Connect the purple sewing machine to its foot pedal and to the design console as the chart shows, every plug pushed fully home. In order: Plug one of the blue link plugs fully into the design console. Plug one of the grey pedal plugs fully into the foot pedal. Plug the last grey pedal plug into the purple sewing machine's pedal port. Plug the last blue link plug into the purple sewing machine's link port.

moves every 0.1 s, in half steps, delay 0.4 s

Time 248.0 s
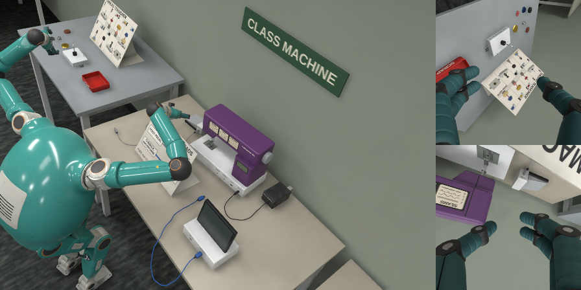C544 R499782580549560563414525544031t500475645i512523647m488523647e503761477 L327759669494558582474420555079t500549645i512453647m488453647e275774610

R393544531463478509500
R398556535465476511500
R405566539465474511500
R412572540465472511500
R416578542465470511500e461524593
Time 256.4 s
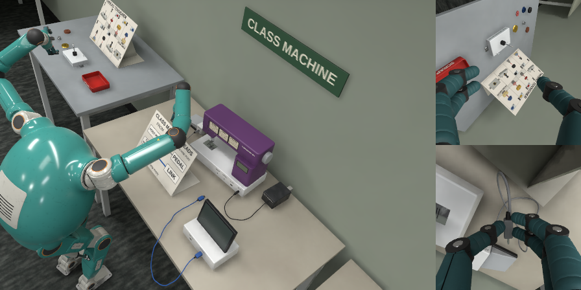C544 R501817598501600500402500522007t500487645i512512647m488511647e497769524 L327759669494558582474420555079t500549645i512453647m488452647e275774609

R571494408500522500500e514494422
R571502405500520500500e511500422
R571516402497522500500e507506423
R570530404497522500500
R563550411500522500500
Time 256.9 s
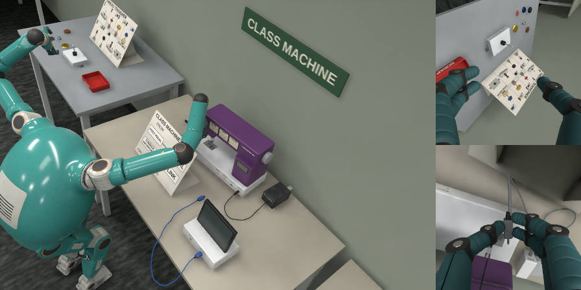C544 R522813574501600500409500542007t500487645i512512647m488511647e505769502 L327759669494558581474420555079t500549645i512453647m488452647e275774610

R556564418500520500500
R548580427500520500500
R544590437499518499500
R536586454499516499500i500485493m500485493
R528576471500512500500i500486494m500486494
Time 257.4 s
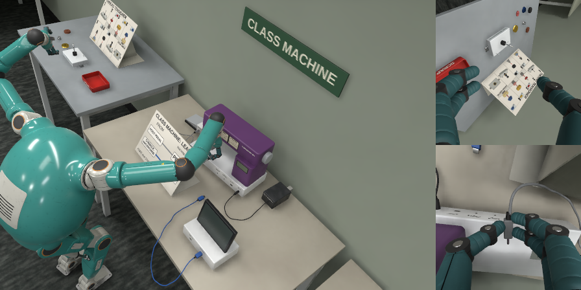C544 R540819548500600500420500559007t500487645i512512647m488511647e507771483 L327759669494558581474420555079t500549645i512453647m488452647e275774610

R518554487500506500500e501510501
R511534497
R506514503
hold
hold
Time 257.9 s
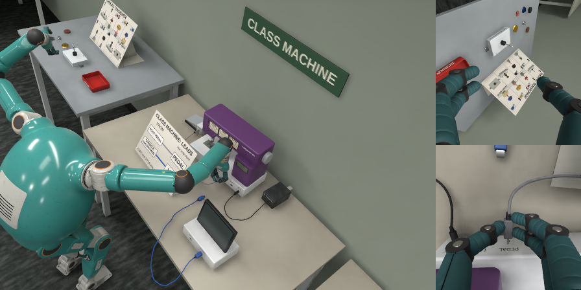C544 R551841534500600499430500571007t500487645i512512647m488511646e508777474 L327759669494558581474420555079t500549645i512453647m488452647e275774610

hold
R499498504501498499500
R497498509500492500500
R496498510500488500500
R499500510
R504500510500496500500
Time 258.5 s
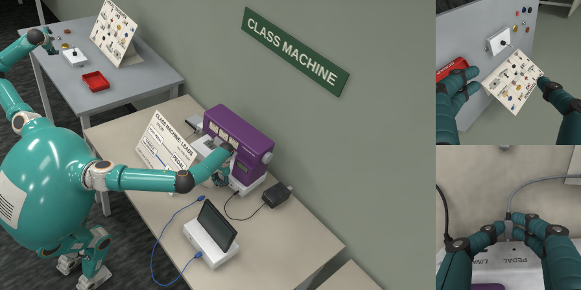C544 R553846533500600499430501572007t500487645i512512647m488511647e508778475 L327759669494558581474420555079t500549645i512453647m488452647e275774610

R507500510
R509500508
R507500507
R504500504
hold
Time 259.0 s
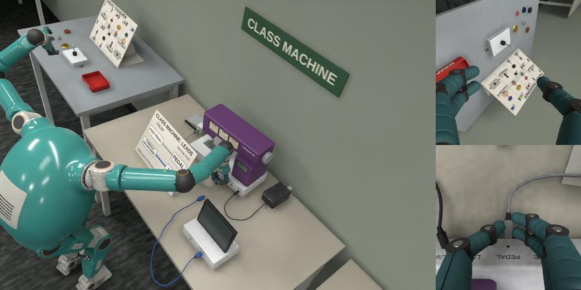C544 R553845536500600500426501567007t500487645i512512647m488511647e508779477 L327759669494558581474420555079t500549645i512453647m488452647e275774610

Ri500485493
R501500501t500520490i500483492m500484492
Rt500523488i500480491m500481491
R504500504
R509500508
R510500510
R510500510
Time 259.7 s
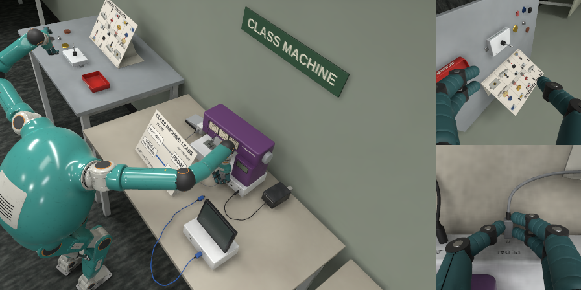C544 R554845537500600499426501567007t500488645i512511646m488511646e508779479 L327759669494558581474420555079t500549645i512453647m488452647e275774610

R512498511
R513500512
R513500512
R510500510
R510498510
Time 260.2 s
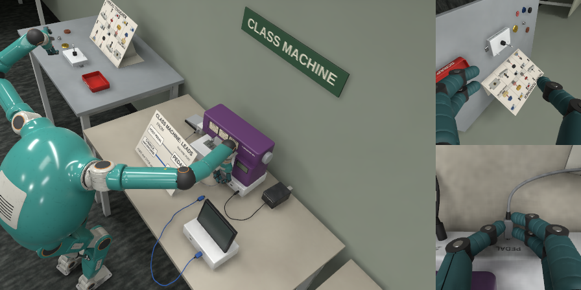C544 R555845538500600499426501567007t500488645i512511647m488511646e509780481 L326759669494558582474420555079t500549645i512453647m488452647e275774610

hold
hold
R504498504
R500500500t500518491i500485493m500485493
R499500499t500506497i500495498m500495498
Rt500499500i500501500m500501500
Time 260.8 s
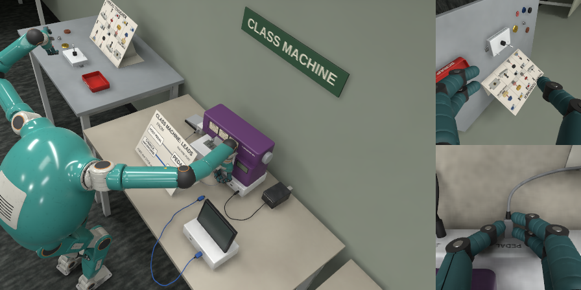C544 R556845539499600499426501567007t500488645i512512647m488511646e509781483 L326759669494558582474420555079t500549645i512453647m488452647e275774610

Rt500498500i500502500m500502500
Rt500497500i500503500m500503500
Rt500496500i500504500m500504500
Rt500494500i500507500m500506500
Ri500505500
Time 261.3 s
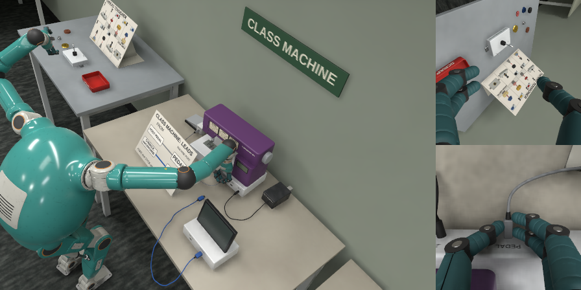C544 R556845539500600500426501567010t500486645i512513647m488512647e509780482 L327759669494558581474420555079t500549645i512453647m488452647e275774610

hold
Rm500502500
R499498499t500496500i500504500m500505500
R496488496t500494500i500506500m500507500
R491478492
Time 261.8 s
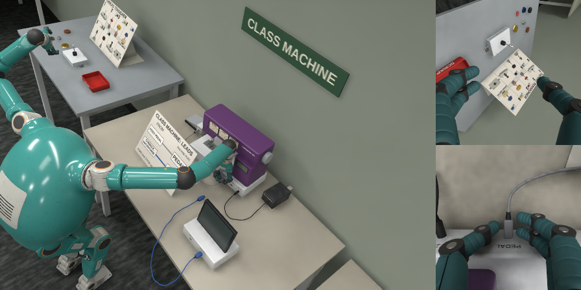C544 R556845539500600500426501567023t500480645i512519647m488519647e509780482 L327759669494558581474420555079t500549645i512453647m488452647e275774610

R483480483500502500500m500503500
R474490472499504501500
R462500461497508503500
R454506456497510503500
R447510452499514501500
R444508449500516500500
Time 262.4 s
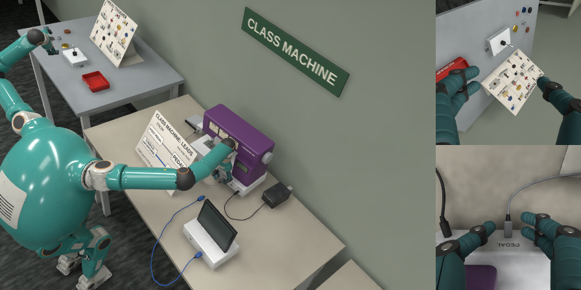C544 R554842537501600500426501567035t500473645i512525647m488526647e508778478 L327759669494558581474420555079t500549645i512453647m488452647e275774610

R439502439503514500500
R439496434506510500500
R451498445503506500500
R468506461501504501500
R485514481
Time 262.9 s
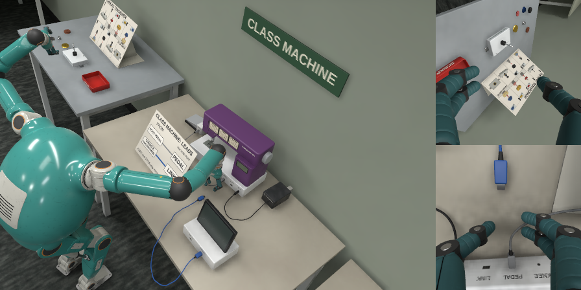C544 R541843525500600498434501575036t500473645i512526647m488526647e504775462 L327759669494558581474420555079t500549645i512453647m488452647e275774610

R494516492
R497512497
hold
hold
hold
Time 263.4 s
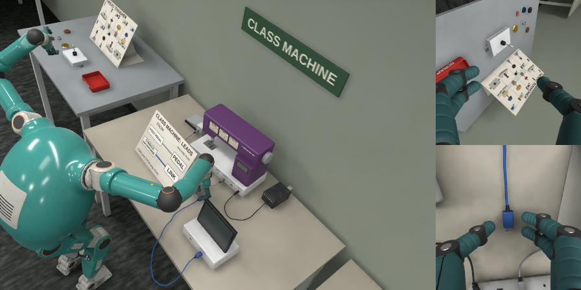C544 R530844513500600501438500579036t500473645i512526647m488526647e497771447 L327759669494558581474420555079t500549645i512453647m488452647e275774610

R501502501
R503506503
R504510504497500500500
R506510503
R503512500
R500512500
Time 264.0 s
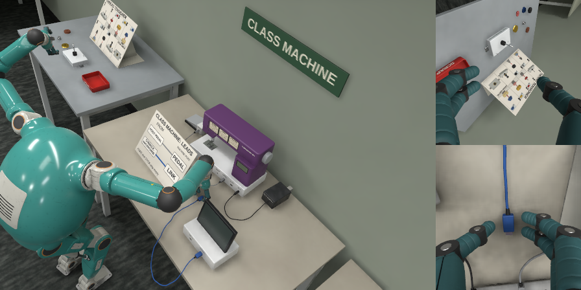C544 R530846512500600501438499579036t500473645i512526647m488526647e497771447 L327759669494558581474420555079t500549645i512453647m488452647e275774610

R500512500
R500510500
R500510500
R500510500
R500510500
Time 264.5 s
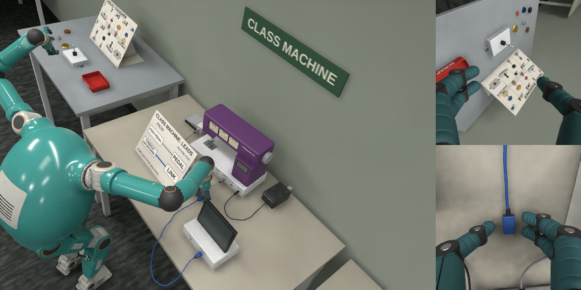C544 R531849513500600500438500578036t500473645i512526647m488526647e498772449 L327759669494558581474420555079t500549645i512453647m488452647e275774610

R500500500
Ri500501500m500501500
hold
hold
hold
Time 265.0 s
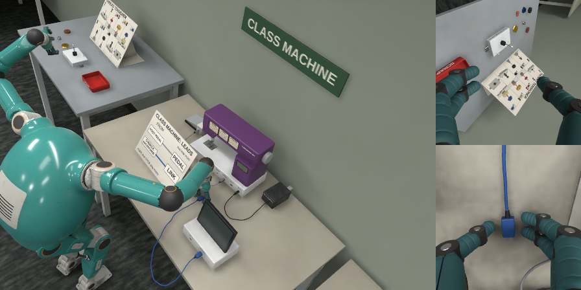C544 R531851513500600500438500578035t500473645i512525646m488525646e498772449 L326759669494558581474420555079t500549645i512453647m488452647e275774610

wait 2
R499500499500498500500t500504500i500496500m500496500
Ri500495500m500495500
Rt500504500i500495500
Ri500499500m500499500
Rt500505499i500496499m500496499
Rt500502500i500498500m500498500
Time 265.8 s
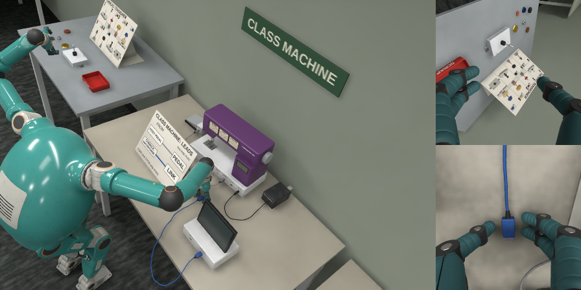C544 R531851513500600500437500578033t500475645i512524647m488524646e498772449 L327759669494558581474420555079t500549645i512453647m488452647e275774610

Rt500505499i500496499m500496499
Rt500500501i500499501m500499501
Rt500504499i500497499m500497499
Rt500501501i500498501m500498501
Rt500504500i500495500m500496500
Rt500503501
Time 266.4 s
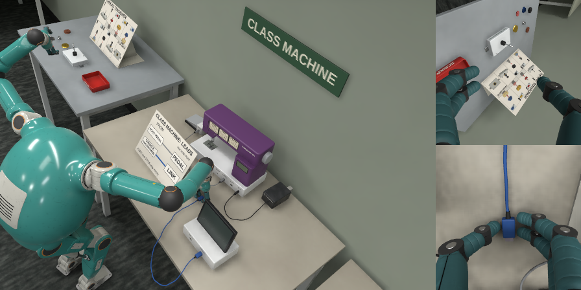C544 R531851513500600500437500578020t500481645i512518646m488519646e498772449 L327759669494558581474420555079t500549645i512453647m488452647e275774610

Rt500504500i500495500m500495500
Rt500505498i500496498m500496499
Rt500514493i500489495m500489495
Rt500523488i500482492m500483492
R500498500t500524488i500481492m500482492
R504488501i500481492
R509476503
R526476508
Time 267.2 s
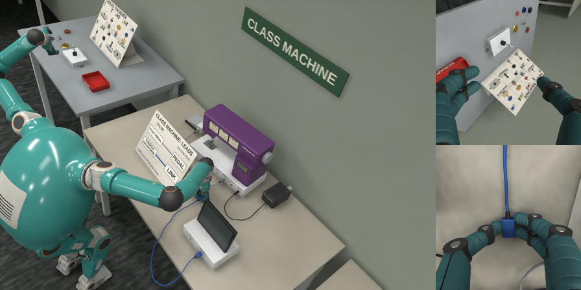C544 R531851513500600500437500578014t500484645i512515646m488515646e498772449 L327759669494558581474420555079t500549645i512453647m488452647e275774610

R547482514500498500500
R568486521500494500500
R583484526500490500500
R588486529500488500500
R583490529501490499500
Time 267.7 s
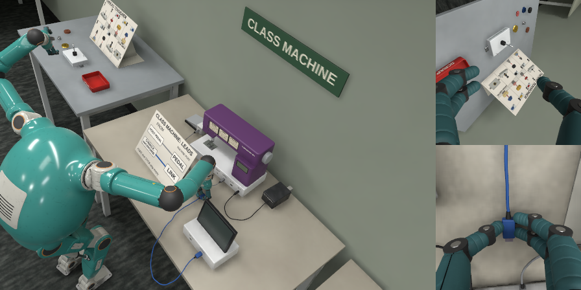C544 R533847513500600500437500578012t500486644i512515646m488514646e498772450 L327759669494558581474420555079t500549645i512453647m488452647e275774610

R560496530500494497500
R536500529499496499500
R520508525
R515514517
R509512508500500497500
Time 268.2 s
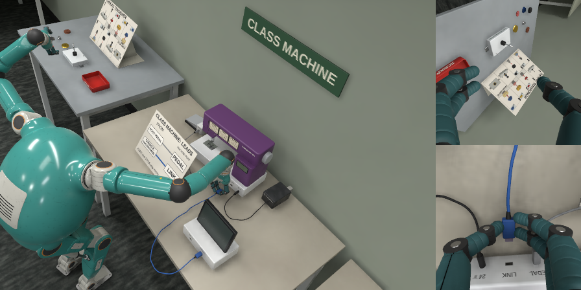C544 R554843520499600500431499573012t500486644i512515646m488514646e505777465 L327759669494558581474420555079t500549645i512453647m488452647e275774610

hold
hold
hold
hold
R503500503501498501500
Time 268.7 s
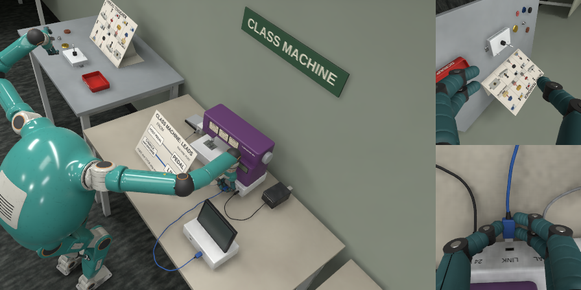C544 R560845526500600500430500571012t500486644i512515646m488514646e508781473 L327759669494558581474420555079t500549645i512453647m488452647e275774610

R509500505504496504500
R510500507506496506500
R509500508
R509500508
R509500508
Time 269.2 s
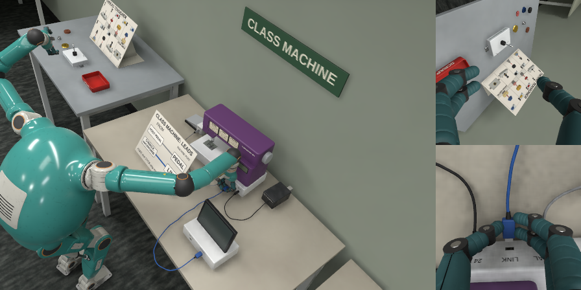C544 R561845526499600501429499571012t500486644i512515646m488514646e508781473 L327759669494558581474420555079t500549645i512453647m488452647e275774610

R509500508
R509500508
R509498508
R509498508e500496517 Le500500500
R512500511
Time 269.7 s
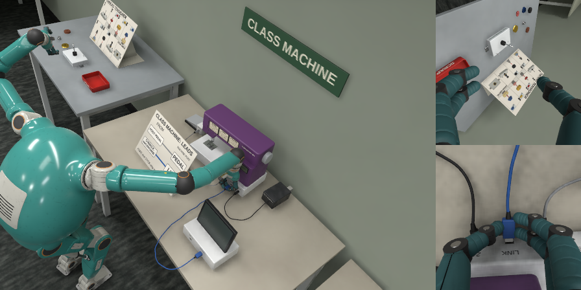C544 R563845528497600503429496570012t500486644i512515646m488514646e509782477 L327759669494558581474420555079t500549645i512453647m488452647e275774610

R512500511
R512500511
R510500510
hold
hold
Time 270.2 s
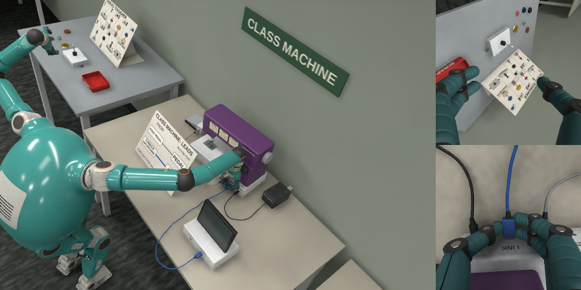C544 R565845530497600502429496570012t500486644i512515646m488515646e509783481 L326759669494558582474420555079t500549645i512453647m488452647e275774610

hold
R503500503
R499500499t500517492i500485494m500486494
R499500499t500506498i500495499m500495499
Rt500499500i500501500m500501500
Rt500498500i500502500m500502500
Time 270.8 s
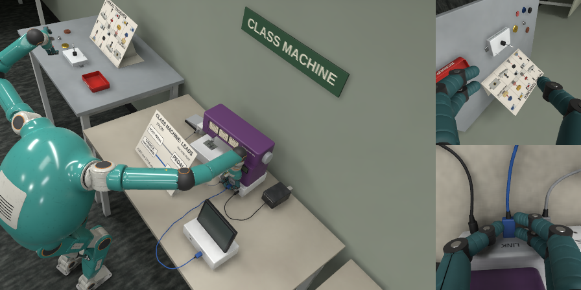C544 R565845530497600502428496570012t500486644i512515646m488515646e509783483 L326759669494558582474420555079t500549645i512453647m488452647e275774610

Rt500497500i500503500m500503500
Rt500497500i500504500m500504500
Rt500495500i500505500m500505500
hold
Rt500497500i500502500
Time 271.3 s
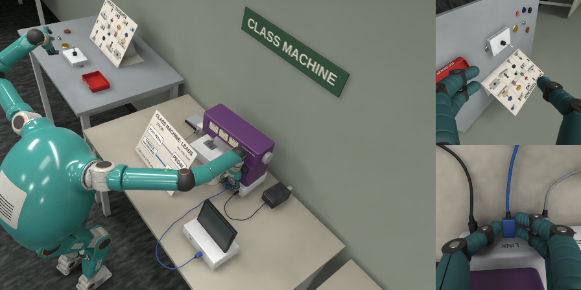C544 R565845530497600503428496570017t500483645i512517647m488517647e509783481 L327759669494558581474420555079t500549645i512453647m488452647e275774610

hold
R499498499
R497488497
R496476496t500499500
R489468497501500493500
R482462499501500484500t500495500i500504500m500504500
